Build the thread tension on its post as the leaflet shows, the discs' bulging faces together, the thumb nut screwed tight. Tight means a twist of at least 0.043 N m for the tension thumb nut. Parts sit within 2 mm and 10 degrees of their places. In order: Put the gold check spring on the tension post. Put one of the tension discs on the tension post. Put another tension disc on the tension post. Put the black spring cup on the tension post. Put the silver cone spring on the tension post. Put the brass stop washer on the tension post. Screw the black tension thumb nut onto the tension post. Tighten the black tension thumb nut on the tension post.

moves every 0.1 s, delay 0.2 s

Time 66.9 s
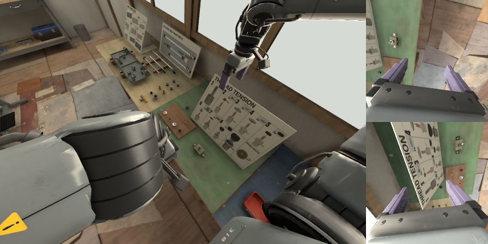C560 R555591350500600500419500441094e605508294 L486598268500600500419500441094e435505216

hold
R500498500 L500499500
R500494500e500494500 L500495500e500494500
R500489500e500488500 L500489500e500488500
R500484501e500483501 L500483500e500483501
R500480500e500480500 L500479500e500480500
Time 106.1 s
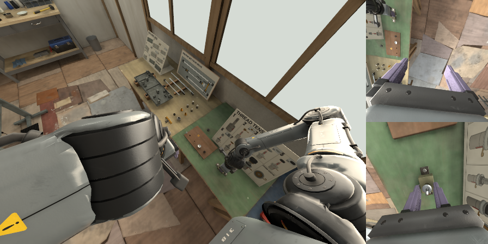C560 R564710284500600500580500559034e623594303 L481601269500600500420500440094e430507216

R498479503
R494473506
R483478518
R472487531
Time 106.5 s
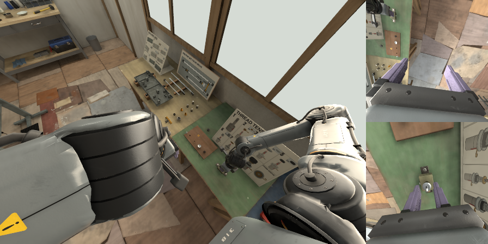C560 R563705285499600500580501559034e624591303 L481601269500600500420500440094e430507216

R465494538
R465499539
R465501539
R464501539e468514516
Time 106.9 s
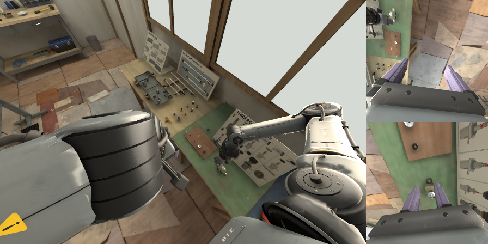C560 R553698296499600500580501559037e618593307 L481601269500600500420500440094e430507216

R466504537
R469508535
R475514528
R480518521
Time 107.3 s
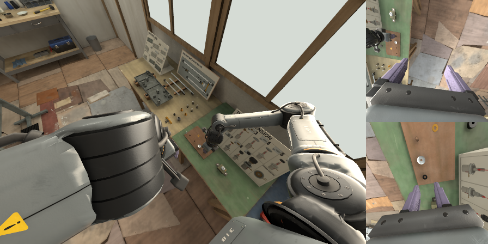C560 R537699314499600500581501559037e605600314 L481601269500600500420500440094e430507216

R489520512
R495520505
R499515502
R500509500501500500500
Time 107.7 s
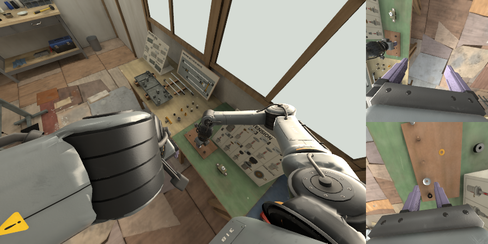C560 R529707323500600499581501559037e595606316 L481601269500600500420500440094e430507216

hold
hold
R500500500
hold
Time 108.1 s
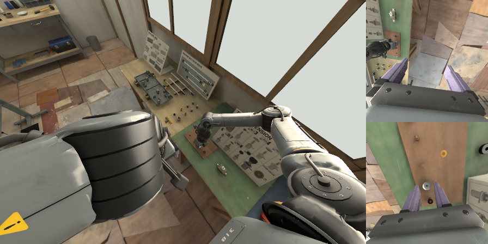C560 R528711323500600500580500559037e594608315 L481601269500600500420500440094e430507216

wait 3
R500503500500500500493
R500505500
R500507500
R500507500
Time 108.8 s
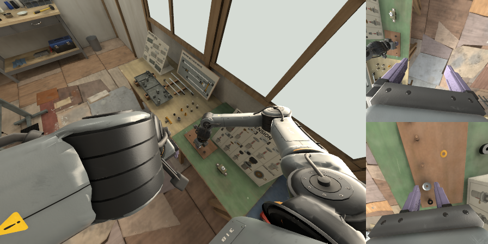C560 R528712323500600500580500559037e594608315 L481601269500600500420500440094e430507216

R500505500
R500503500
R500502500
hold
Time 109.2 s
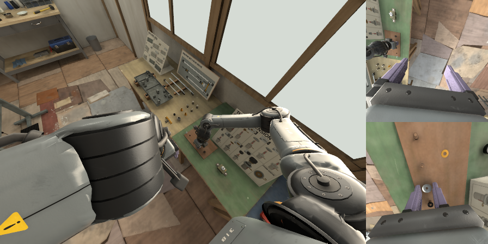C560 R528715324500600500580500559030e593610315 L481601269500600500420500440094e430507216

hold
R500500500500499500492
hold
hold
hold
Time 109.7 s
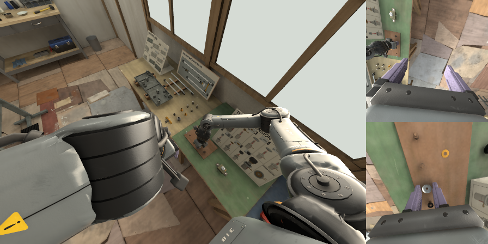C560 R528715323500600500580500560030e593610314 L481601269500600500420500440094e430507216

hold
hold
R500495500500501500497
R500489500
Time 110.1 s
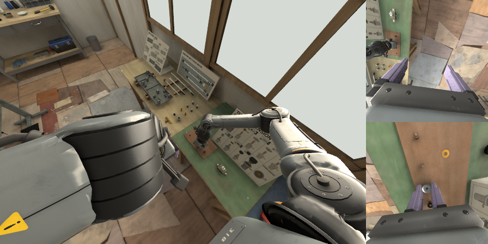C560 R528715323500600500580500560024e593610314 L481601269500600500420500440094e430507216

R502481499
R505474495
R514472485
R522474475
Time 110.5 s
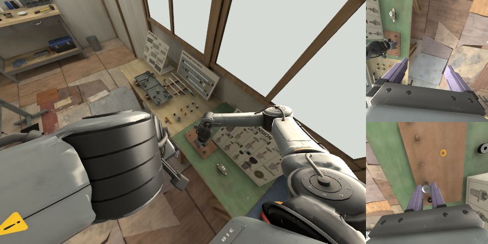C560 R529707322500600500580500559024e596606315 L481601269500600500420500440094e430507216

R529482468
R532491465
R534497462
R534499462
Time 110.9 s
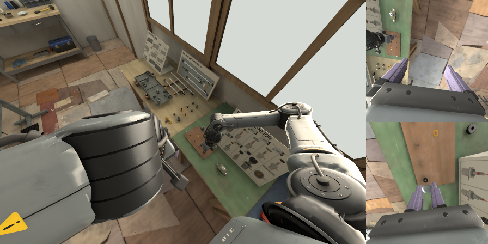C560 R539699312500600501580500559024e605601313 L481601269500600500420500440094e430507216

R532500465
R529501467
R526501471
R522503475
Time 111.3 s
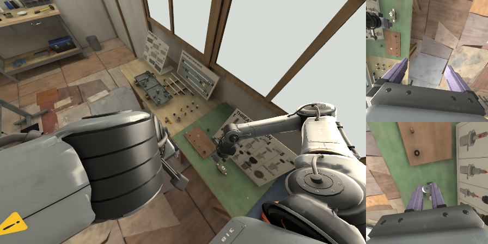C560 R553699296500600501580500559024e618594307 L481601269500600500420500440094e430507216

R517505482
R513507487
R507507492
R503506496
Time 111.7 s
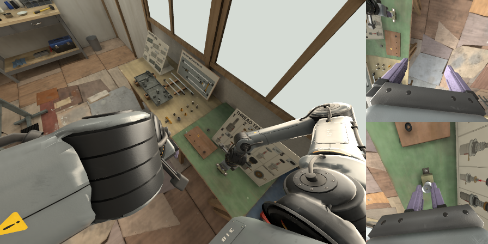C560 R563701285500600500580500559024e625589303 L481601269500600500420500440094e430507216

hold
R500501500
hold
hold
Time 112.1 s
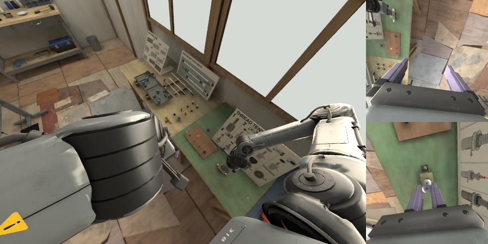C560 R564702284500600500580500559024e625590302 L481601269500600500420500440094e430507216

R500502501
R500503501
R500504500
R500504500
R500505500
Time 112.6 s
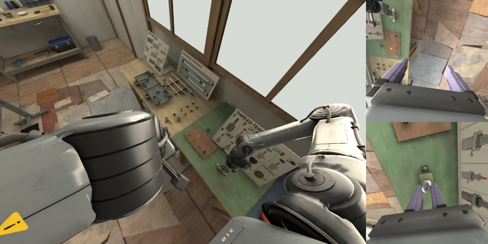C560 R564704284500600500580500559024e625590302 L481601269500600500420500440094e430507216

R500507500
R500510499
R500511499
R500508500500499500500
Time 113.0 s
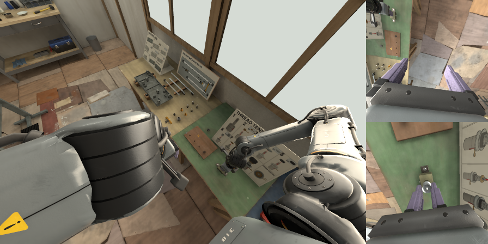C560 R564707284500600500580500559024e624592302 L481601269500600500420500440094e430507216

R499505500
hold
hold
R500500500
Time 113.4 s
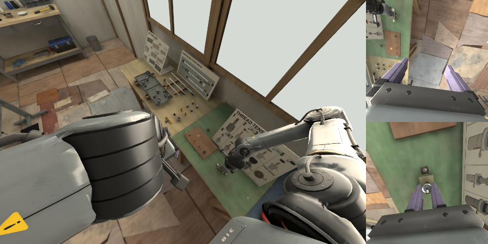C560 R564709284500600500580500560024e623594302 L481601269500600500420500440094e430507216

hold
R500500500500500500510
hold
hold
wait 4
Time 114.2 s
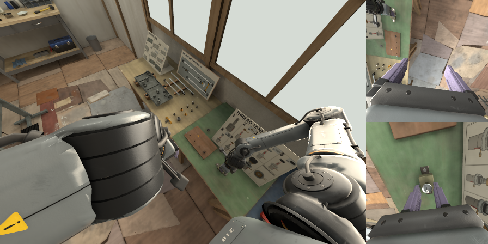C560 R564709284500600500580500560034e623594302 L481601269500600500420500440094e430507216

hold
R500495500
R500489501500500500495
R498481503
R493476507
R482480519
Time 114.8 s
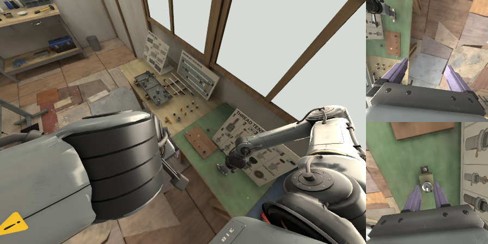C560 R563705285500600500580500560034e624591302 L481601269500600500420500440094e430507216

R471489530e480510515
R465496535
R465499536
R467504534
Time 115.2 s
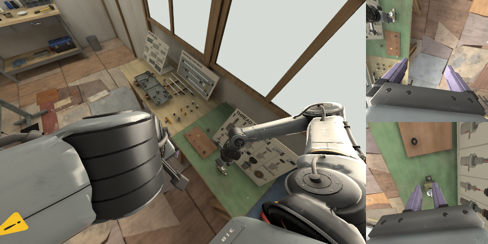C560 R552699296499600500580500560029e618594307 L481601269500600500420500440094e430507216

R469508532
R475514525
R482519518
R490521510
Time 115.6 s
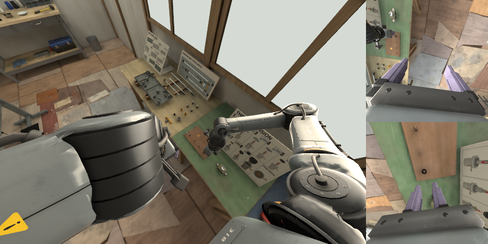C560 R540701309500600500580500560029e609600312 L481601269500600500420500440094e430507216

R496519504
R500513501
R500508501
hold
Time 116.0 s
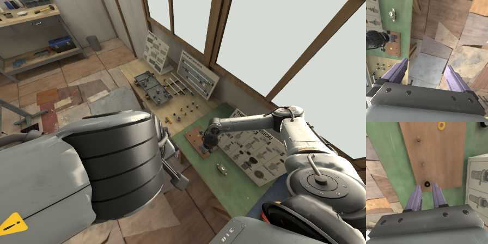C560 R536710312500600500580500560029e602605313 L481601269500600500420500440094e430507216

hold
hold
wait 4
R500503500500500500493
R500506499
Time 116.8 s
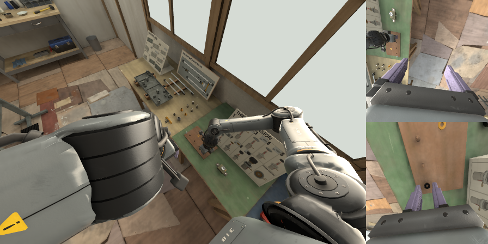C560 R536711313500600500580500560029e602606312 L481601269500600500420500440094e430507216

R500507499
R500506500
R500505500
R500504500
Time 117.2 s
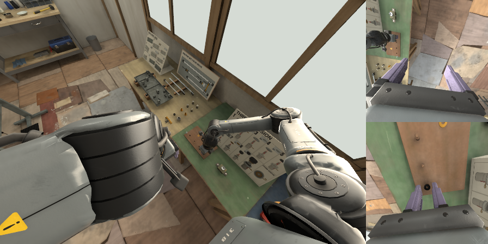C560 R537714312500600500580500560022e602607312 L481601269500600500420500440094e430507216

hold
hold
R500500500500501500492
hold
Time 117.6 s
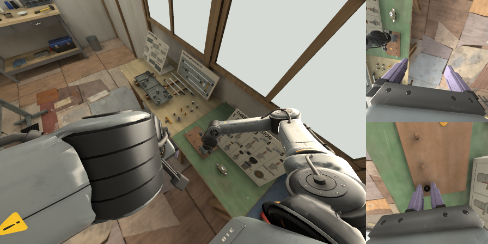C560 R537715312500600500580500560022e601608312 L481601269500600500420500440094e430507216

hold
hold
hold
hold
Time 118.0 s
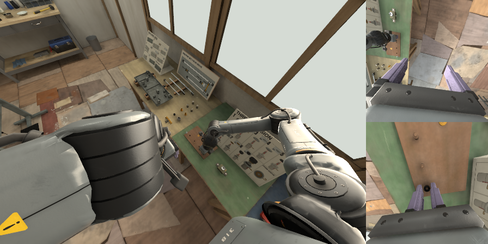C560 R537715312500600500580500559021e601608312 L481601269500600500420500440094e430507216

hold
R500500500500500500497
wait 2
R500496500
R500490500
R501481499
R504474496
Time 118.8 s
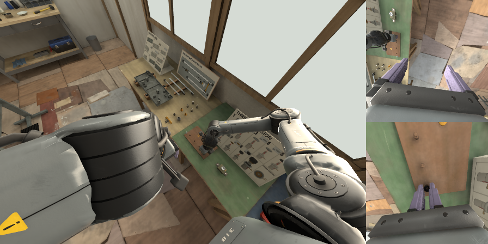C560 R537713312500600500580500559016e602607312 L481601269500600500420500440094e430507216

R513472488
R521473478
R529481470
R532491467
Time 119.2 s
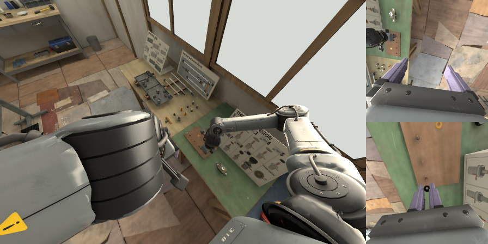C560 R540702309500600500581500559016e609600311 L481601269500600500420500440094e430507216

R532497467
R529499469
R525501474
R522503478
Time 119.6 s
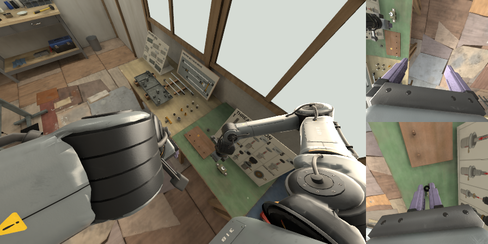C560 R554698295500600500580500559016e620593306 L481601269500600500420500440094e430507216

R517506483499500500500
R512507487
R506507493
R503506497
